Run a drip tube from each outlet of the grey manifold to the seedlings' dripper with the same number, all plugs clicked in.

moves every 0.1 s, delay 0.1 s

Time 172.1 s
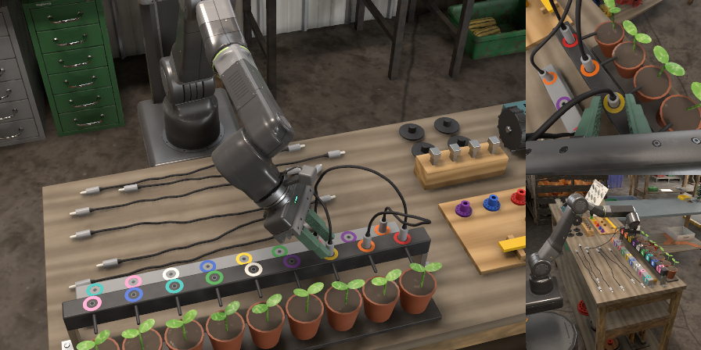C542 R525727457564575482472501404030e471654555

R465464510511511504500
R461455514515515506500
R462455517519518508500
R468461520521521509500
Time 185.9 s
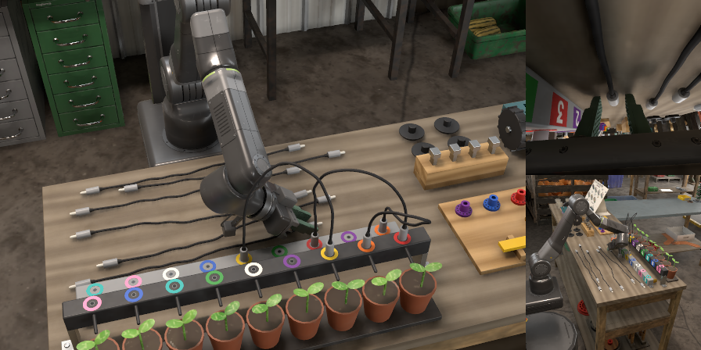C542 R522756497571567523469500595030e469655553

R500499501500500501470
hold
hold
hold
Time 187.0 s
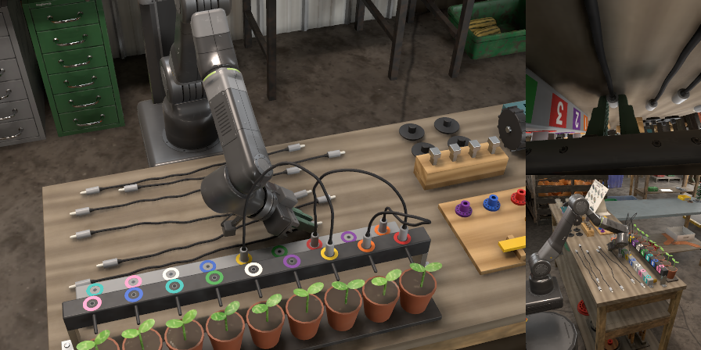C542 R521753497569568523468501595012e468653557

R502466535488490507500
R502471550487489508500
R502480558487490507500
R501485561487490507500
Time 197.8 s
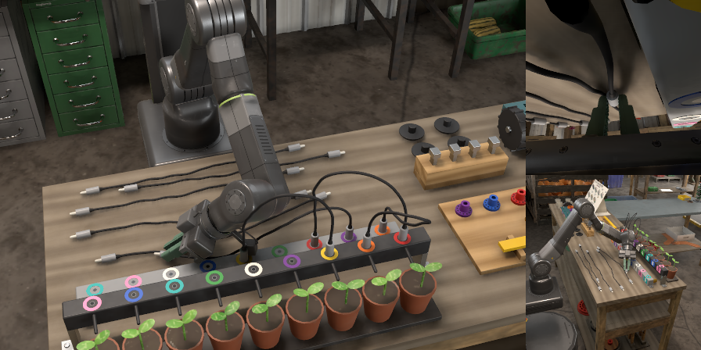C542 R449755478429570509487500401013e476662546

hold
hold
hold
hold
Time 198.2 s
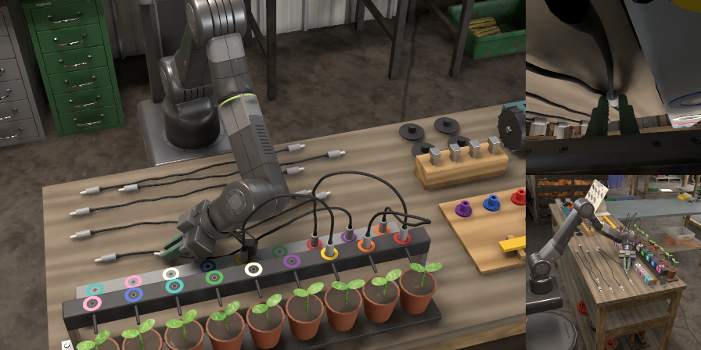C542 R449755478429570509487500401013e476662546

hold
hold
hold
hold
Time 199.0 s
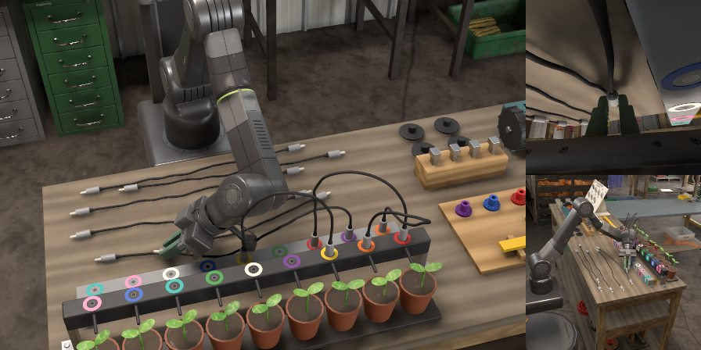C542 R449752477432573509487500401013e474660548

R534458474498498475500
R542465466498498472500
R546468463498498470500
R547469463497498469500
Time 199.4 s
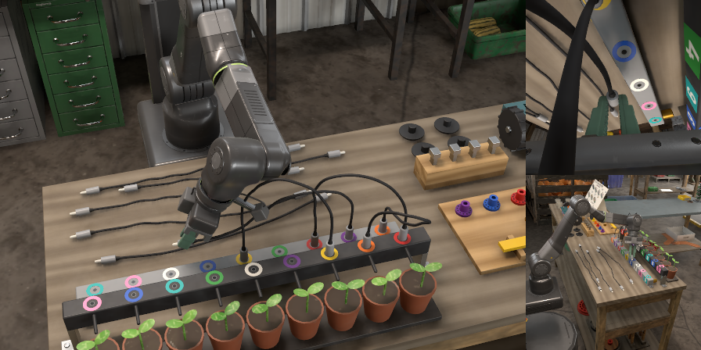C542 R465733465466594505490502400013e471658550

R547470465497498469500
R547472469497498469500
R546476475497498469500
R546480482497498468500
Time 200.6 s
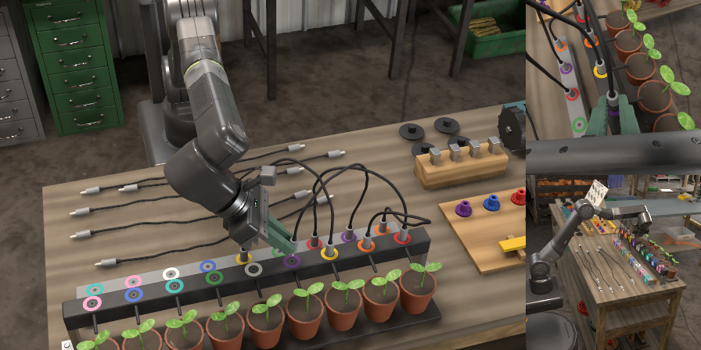C542 R509724453567574499499500400013e464660545

hold
hold
hold
hold
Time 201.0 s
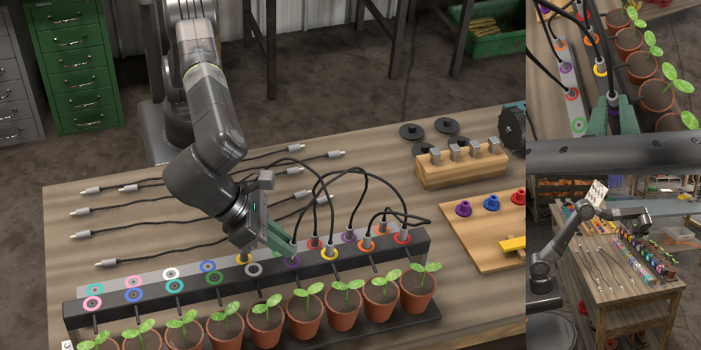C542 R509724453567574500499500400013e464660545

hold
R499502501500500496500
R498505501499500493500
R498506500499500494500
R500505501
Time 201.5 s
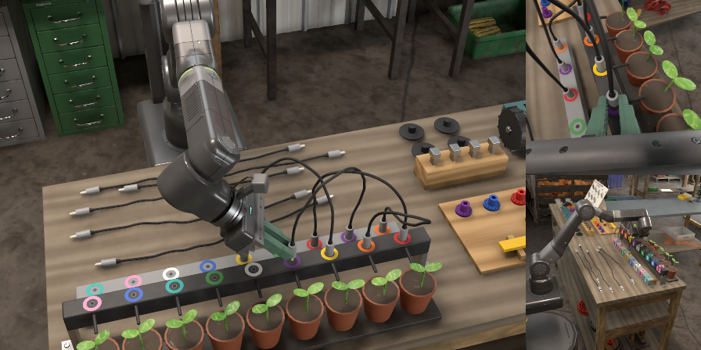C542 R509726452572570499499500400013e462661544

R500506501
R500509501
R500513500501500501500
R500517500501500502500
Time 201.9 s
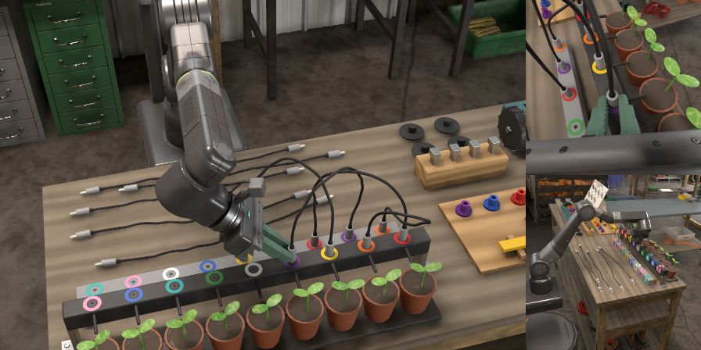C542 R509728453573569499499500400013e462661543

R500520500501500503500
R500522501501500504500
R500519501
R500517501
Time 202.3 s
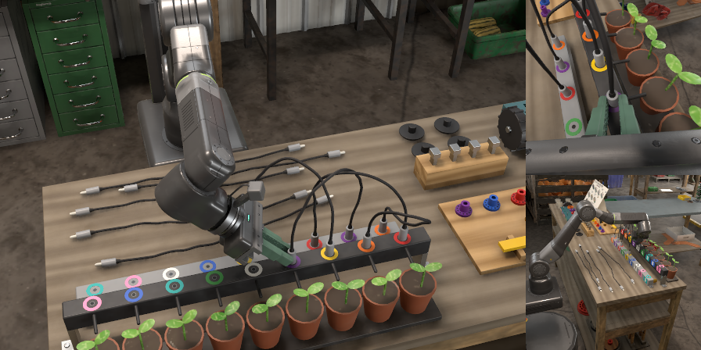C542 R509729453573568498499499400013e462662543

R500509501502500503500
R500500501502500502500
R500498501
hold
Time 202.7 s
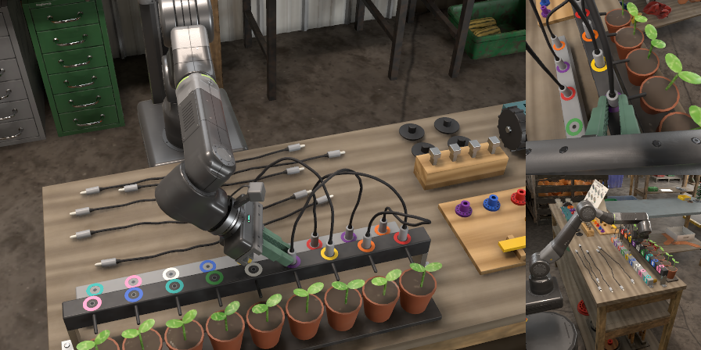C542 R509729452572569500499501400013e462662543

hold
hold
hold
R500498501499500500517
hold
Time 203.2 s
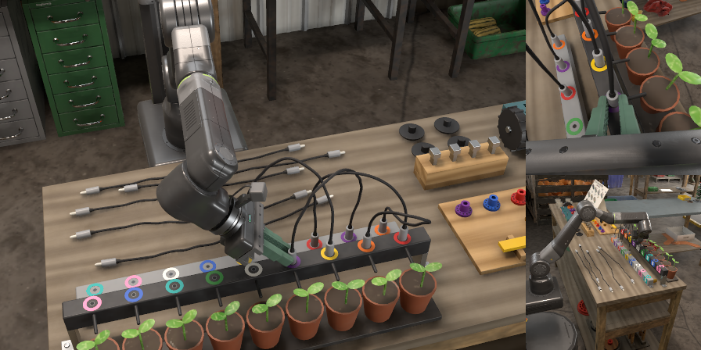C542 R509729452572570500499500400013e462661543

hold
hold
hold
hold
R495496501501501500500
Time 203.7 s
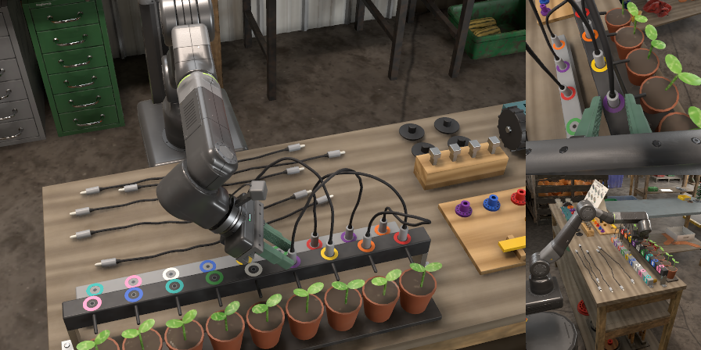C542 R509729452572570499499500400030e462661543

R487489501504503501500
R472484502509508502500
R456483504515514503500
R445486506519518503500
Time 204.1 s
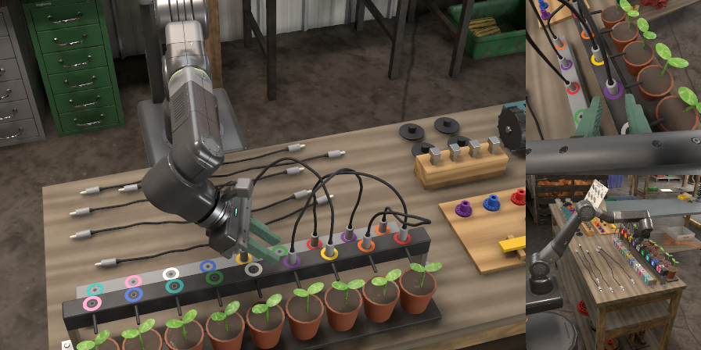C542 R501724453570571500491509401030e460660544

R442493508521520504500
R445499510522520504500
R451500513523520504500
R458501516523521505500
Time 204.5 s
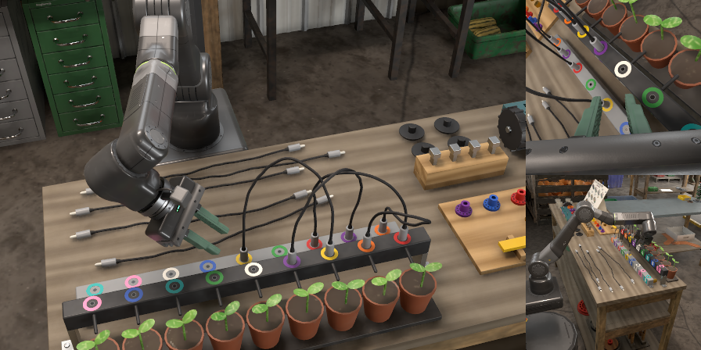C542 R474722456566575504458541419030e449659546

R466501520523521505500
R475503525522520505500
R484504530522520505500
R495504535523521505500
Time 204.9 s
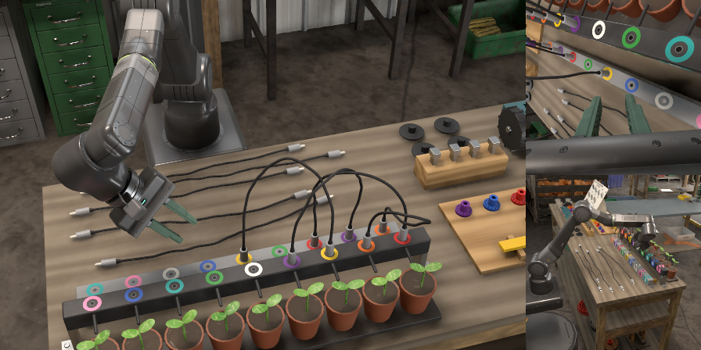C542 R463723464562578509436557448030e445656548

R506505540523521504500
R518507544523521504500
R527508546523521505500
R533509546523520505500
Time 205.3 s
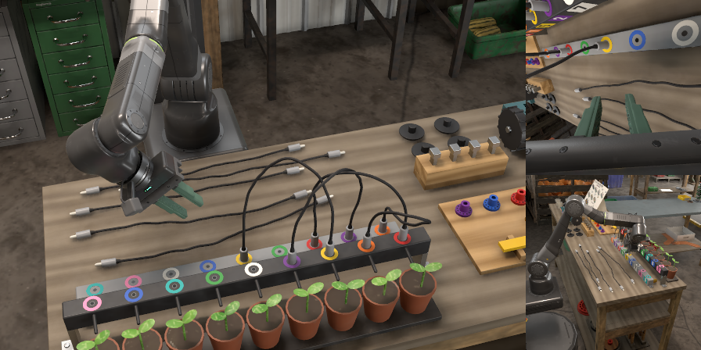C542 R466726482561578516422562493030e447650558

R536510543522520504500
R539511539522521504500
R542511535523521504500
R545512532523521504500
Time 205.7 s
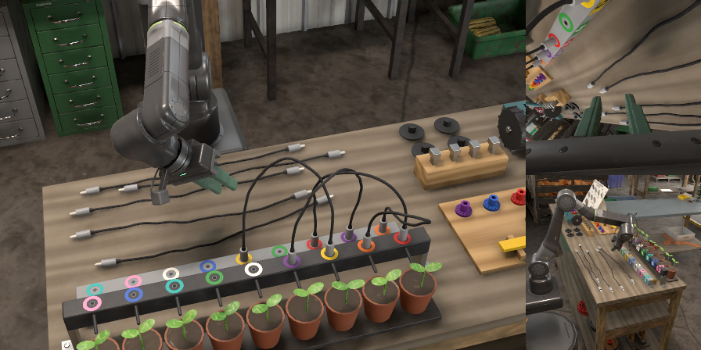C542 R484731502562575523424549542030e454644571

R547514530523521504500
R549514528523521505500
R551514525523521504500
R548517522522520504500
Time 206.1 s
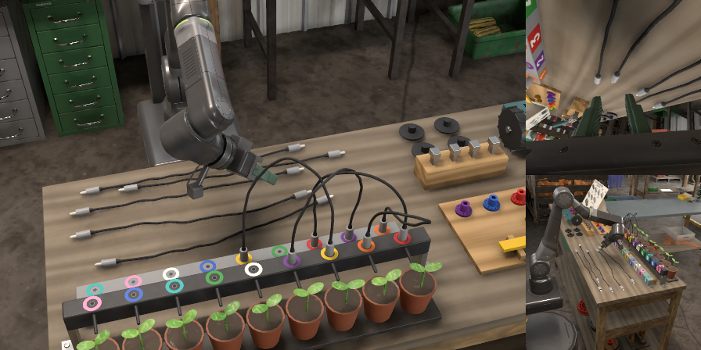C542 R506738514564571529440524576030e460643574

R540522518520518504500
R527523512515514503500
R512521506510510501500
R503514502505505500500
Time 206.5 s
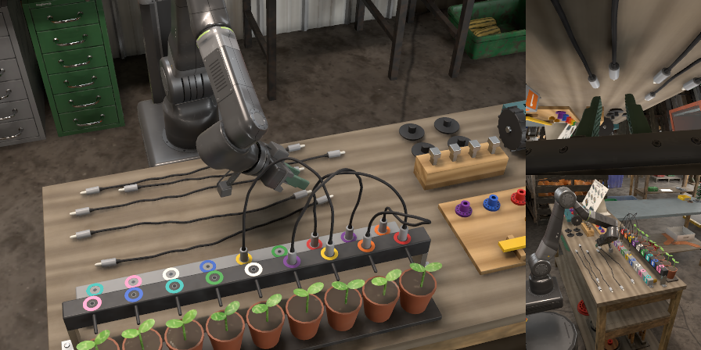C542 R518747519567567531457501590030e465645570

R500506501
hold
R499499501
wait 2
R499504501
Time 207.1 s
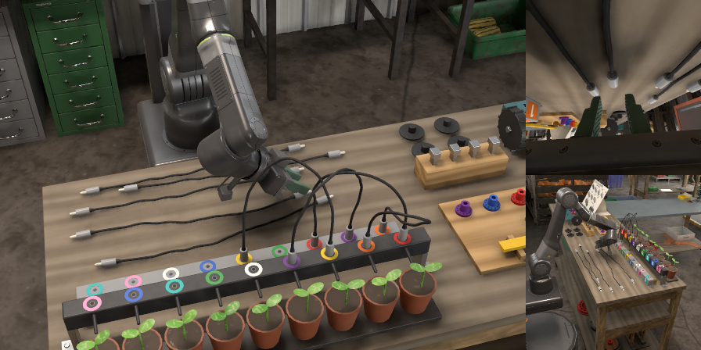C542 R518749519568567531458500591030e465645569

R499510501500501500500
R499514501
R499514501
R499511501
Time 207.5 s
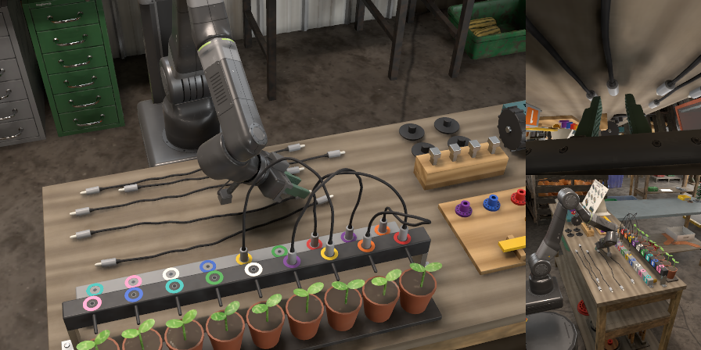C542 R518753520568567530459500591030e466647566

R499506501500500501500
R499502501
hold
hold
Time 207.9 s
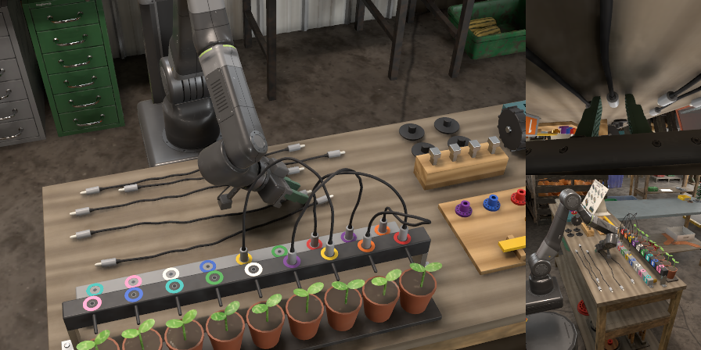C542 R517756520567567530459499591030e467648565

R500499500500500500470
hold
hold
hold
hold
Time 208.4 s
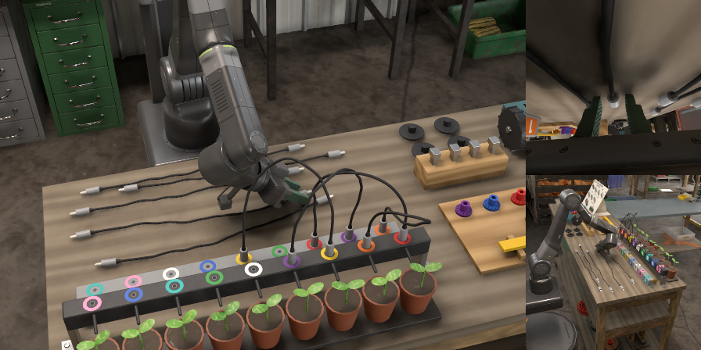C542 R517756519567567531459499591022e467648565

hold
hold
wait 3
R499489501498499500500
R498477501495496501500
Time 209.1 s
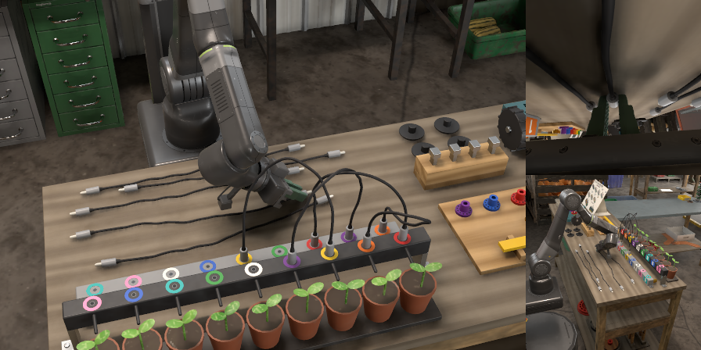C542 R517755519567568530459500591012e466647566

R494460502490493503500
R488448503487490505500
R479443503484488506500
R472445500483486506500
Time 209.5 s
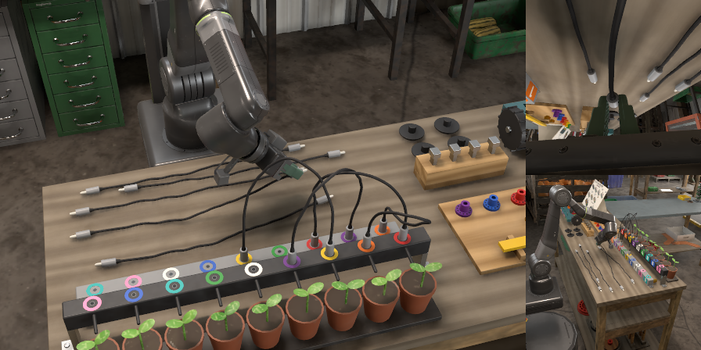C542 R512734520559577525446514583012e461640583

R466448494482485506500
R463451487481485507500
R461455479480484507500
R460460472480484507500
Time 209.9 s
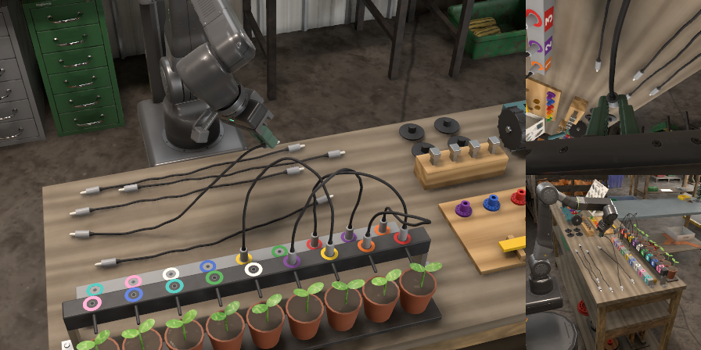C542 R497713514547587514428529562012e455637595

R459467464480484507500
R458473458480485507500
R459480453481485507500
R462485450481485508500
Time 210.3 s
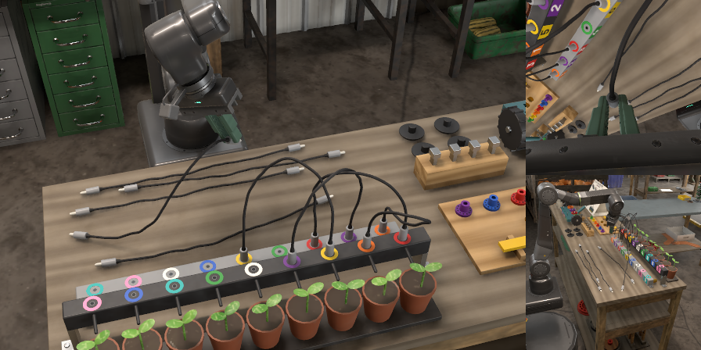C542 R479701497537593497413536534012e454637591

R469491446479484508500
R478497444477483508500
R492506446476482508500
R505513449476482508500
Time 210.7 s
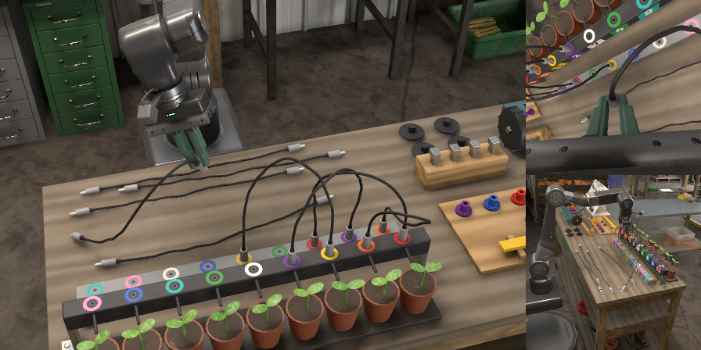C542 R470699473530592475405531500012e455640581

R520520453476482508500
R532527457477482507500
R541531463478484507500
R544533469480486506500
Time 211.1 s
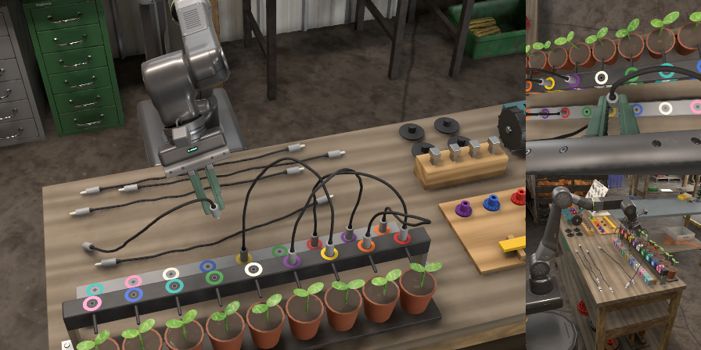C542 R482709455530584454407515467012e459643573

R536533480484488505500
R523531489488490504500
R511524496491493502500
R505517499494496501500
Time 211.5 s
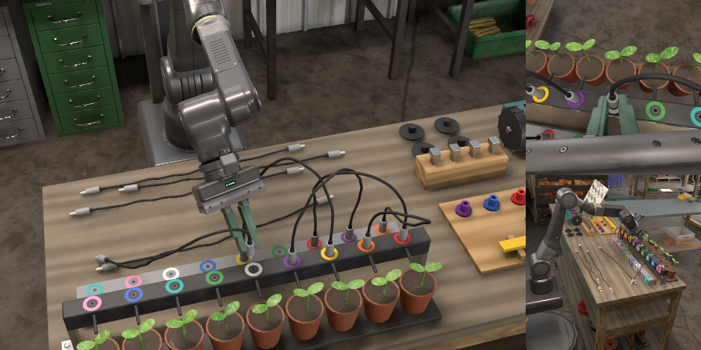C542 R492722448533575443412501452012e463645569

R501509501
hold
R500500501
hold
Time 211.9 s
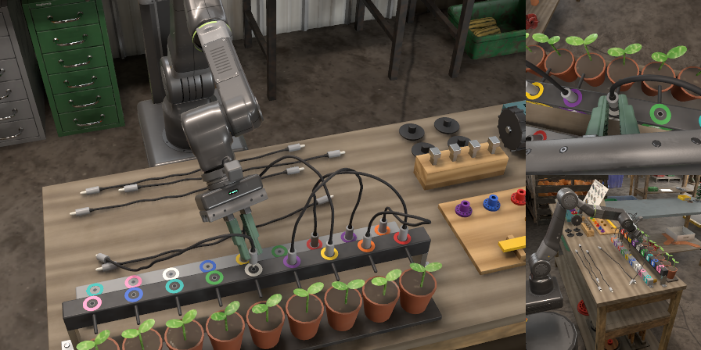C542 R493724448533574442413500451012e463646569

hold
hold
R500501501
R500504501
R500505500
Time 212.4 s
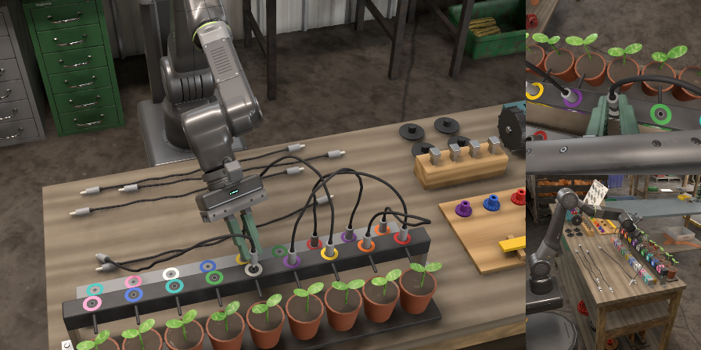C542 R493725448533574442413500451012e464646568

R499505500
R499507501
R500509501
R500513501
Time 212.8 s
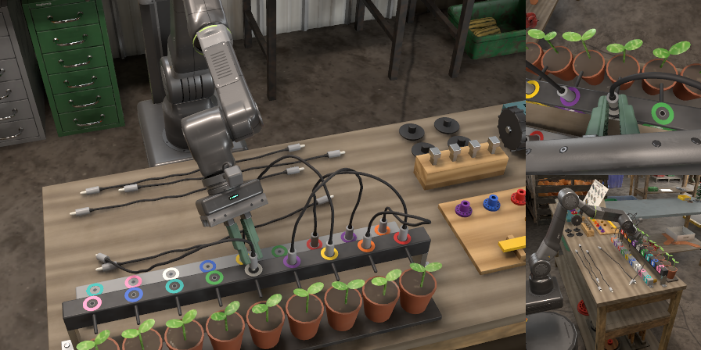C542 R493727448533574441413500451012e464646567

R500516501502500501500
R500519501
R500521501
R500519501
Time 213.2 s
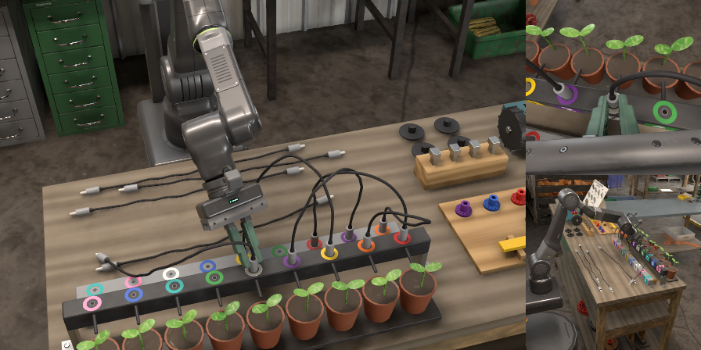C542 R493729448533573440413500451012e464646566

R500517501
R500508501
R500500501502500501500
R500498501
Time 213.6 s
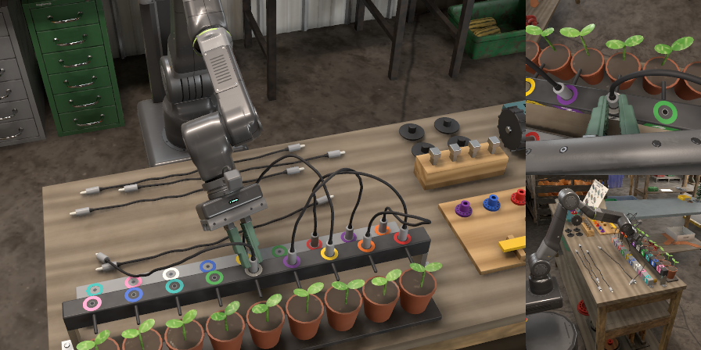C542 R493729448534573440413500451012e464647567

R500497501
hold
hold
R500497501500500500518
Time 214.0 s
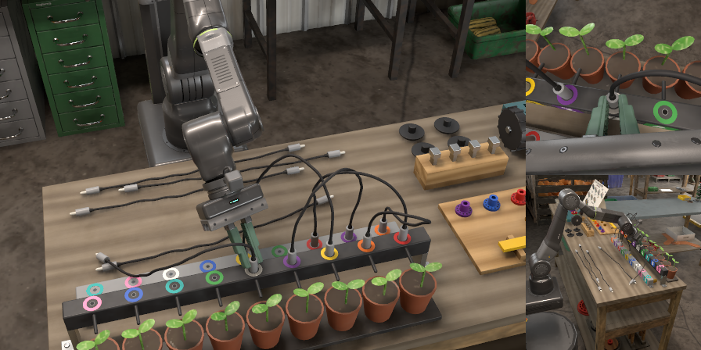C542 R493729448533574442413500451012e464646567

hold
hold
hold
hold
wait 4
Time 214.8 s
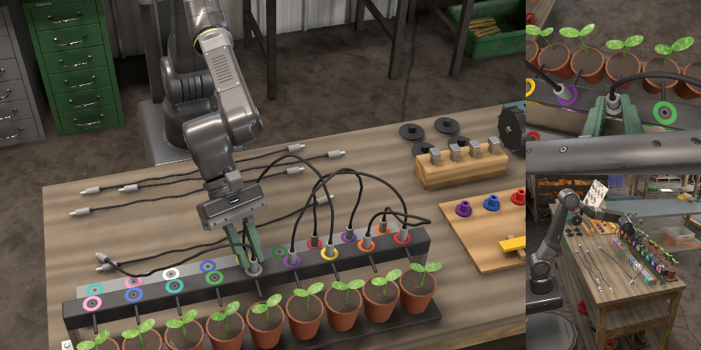C542 R493729448533574441413500451030e464646567

hold
R497497505501499501500
R493490512502499502500
R482487522505497505500
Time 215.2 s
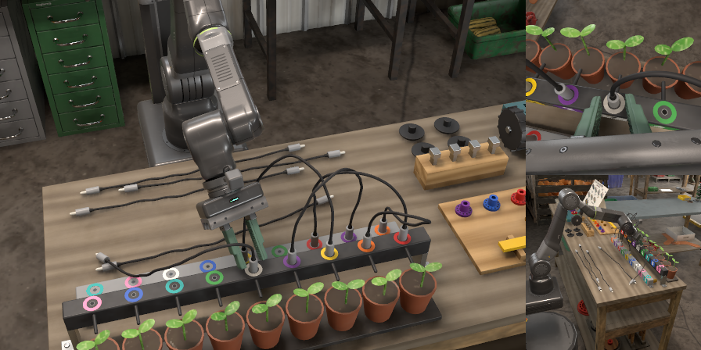C542 R493728449533575442413500450030e464646567

R466491532510495510500
R453501536514493515500
R445511535517491518500
R442518534518491519500
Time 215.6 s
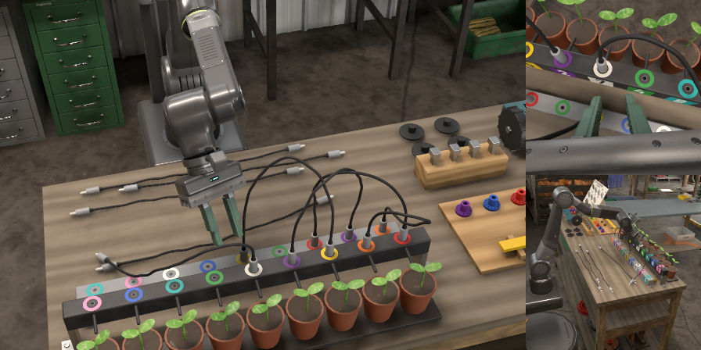C542 R476726462523587457418494443030e458643574

R440520533519491519500
R440521533520491520500
R439521531520490520500
R440519528520490521500
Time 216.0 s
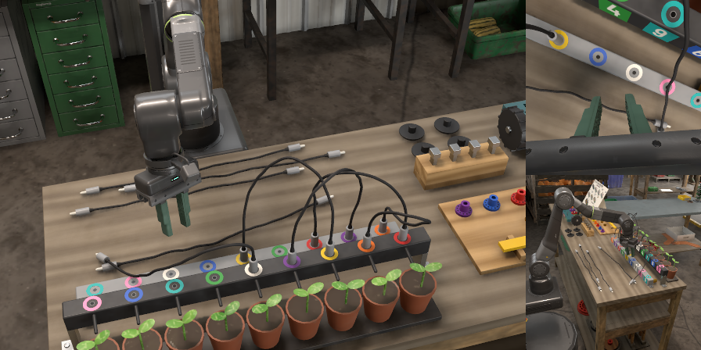C542 R451734476500599485430489430030e455644570

R442517523520490521500
R447514513521490522500
R452511502521490522500
R463509488519490520500
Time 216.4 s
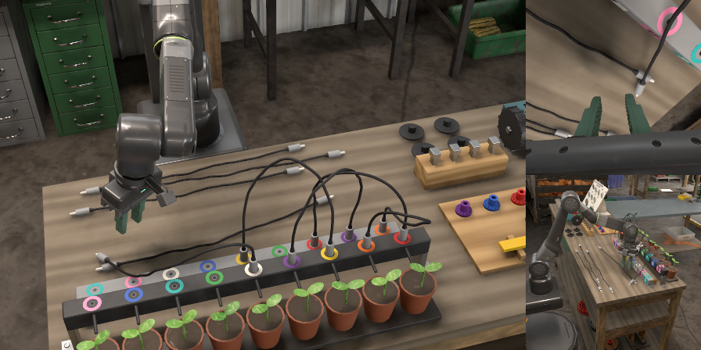C542 R427741483470595511444493417030e454650558

R476509476517491518500
R488512476513494514500
R496515487507497508500
R499512497502498504500
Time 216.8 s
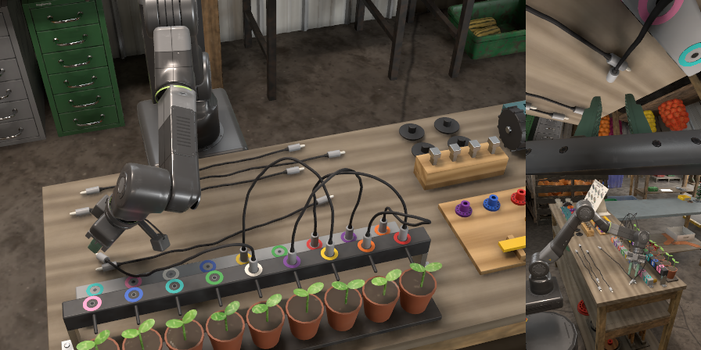C542 R418746474448581526455500411030e456662542

hold
hold
hold
R500500501498503497500
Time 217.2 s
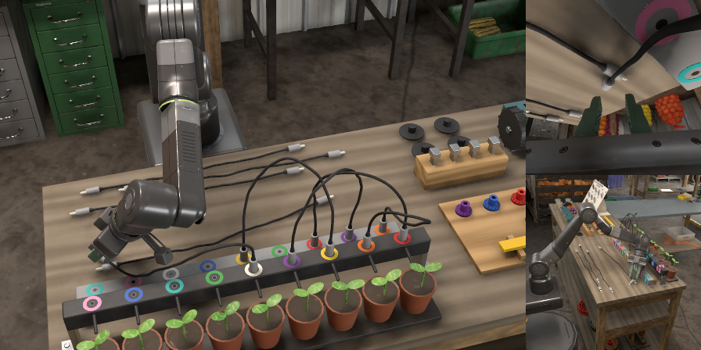C542 R418748474446580526456500410030e456662541

R499501501496506495500
R498502501495508493500
R499503502495508492500
R499502502495508492500
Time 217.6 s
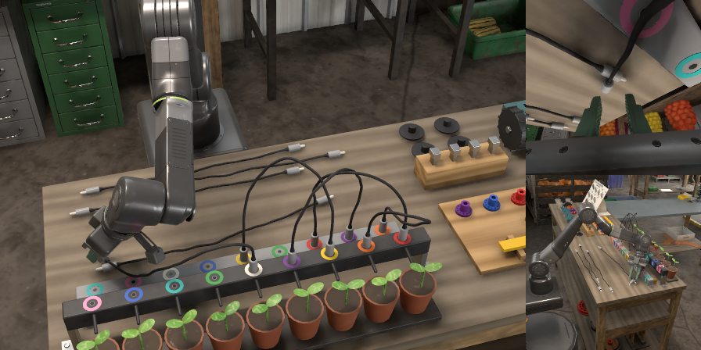C542 R417749474457586526447499415030e453662542

R499502502495509492500
R499504501495508493500
R499507501496507494500
R499511501497504496500
